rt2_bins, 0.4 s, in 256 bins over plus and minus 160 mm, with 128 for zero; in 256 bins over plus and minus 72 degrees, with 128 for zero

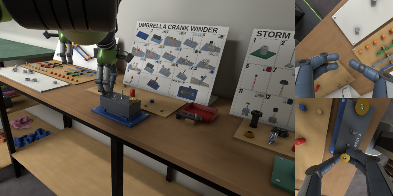R 407 50 74, -1 0 -100, -94 -35 1, 13, tips 0 -15 144, 12 14 145, -12 16 146. L 460 327 109, -1 0 -100, 70 72 -1, 22, tips 0 20 130, 12 -19 131, -12 -19 130. Base. Camera -50 -405 302, 78 51 -37, 56 -83 5

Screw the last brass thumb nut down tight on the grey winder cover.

0 128 128 128 129 128 49 255 128 126 129 128 130 129 128 129 129 128 128 128 128 128 128 211 128 128 128 128 128 128 128 128 128 128 128 128
